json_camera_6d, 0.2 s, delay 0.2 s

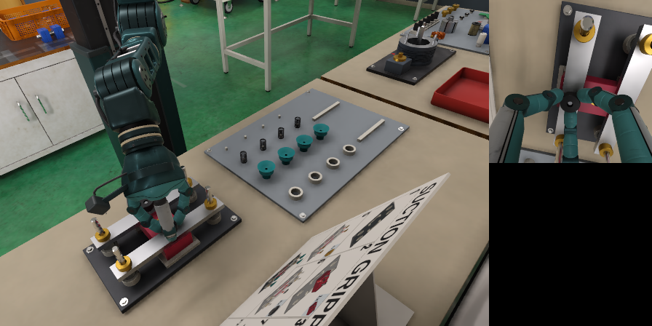R -132 108 542, 8 81 58, -39 -51 77, 23, tips 0 -20 152, 16 9 152, -18 10 151. Base. Camera 1350, -6 -75 -66
{"arm": {"position": [-0.132, 0.108, 0.542], "rotation": [-0.919, 0.285, -0.272, -0.386, -0.512, 0.768], "gripper": 0.023, "thumb": [0.000, -0.020, 0.152], "index": [0.016, 0.009, 0.152], "middle": [-0.018, 0.010, 0.151]}, "base": [0.000, 0.000, 0.000]}

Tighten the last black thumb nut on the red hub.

{"arm": {"position": [-0.132, 0.106, 0.539], "rotation": [-0.920, 0.280, -0.274, -0.384, -0.505, 0.773], "gripper": 0.008, "thumb": [0.000, -0.015, 0.150], "index": [0.009, 0.003, 0.148], "middle": [-0.013, 0.008, 0.150]}, "base": [0.000, 0.000, 0.000]}
